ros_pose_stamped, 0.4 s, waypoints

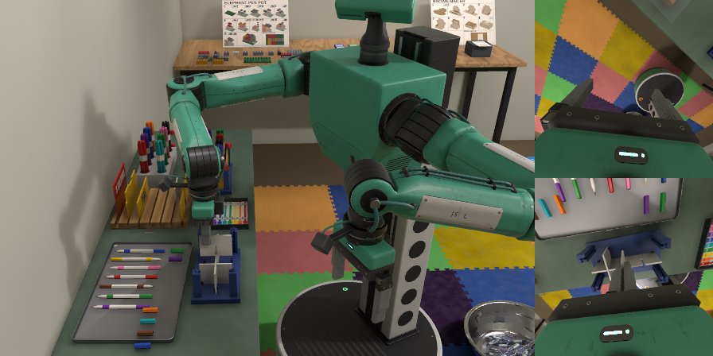R 557 75 120, 0 0 -100, -40 -91 0, 3. L 436 516 250, 0 0 -100, 0 -100 0, 110. Base. Camera 880 1067 850, -39 -79 -48, -90 44 0
right_pose: {position: {x: 0.5566, y: 0.0752, z: 0.1202}, orientation: {x: -0.978, y: 0.206, z: -0.002, w: 0.000}}
right_gripper: {position: 0.0029}
left_pose: {position: {x: 0.4363, y: 0.5158, z: 0.2500}, orientation: {x: 1.000, y: 0.000, z: -0.001, w: 0.001}}
left_gripper: {position: 0.1100}
base: {forward: 0.0000, left: 0.0000, turn_left: 0.000}

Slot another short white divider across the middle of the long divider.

right_pose: {position: {x: 0.5571, y: 0.0755, z: 0.1042}, orientation: {x: -0.978, y: 0.207, z: 0.001, w: -0.001}}
right_gripper: {position: 0.0000}
left_pose: {position: {x: 0.4361, y: 0.5159, z: 0.2502}, orientation: {x: 1.000, y: 0.000, z: 0.000, w: 0.001}}
base: {forward: 0.0000, left: 0.0002, turn_left: 0.000}
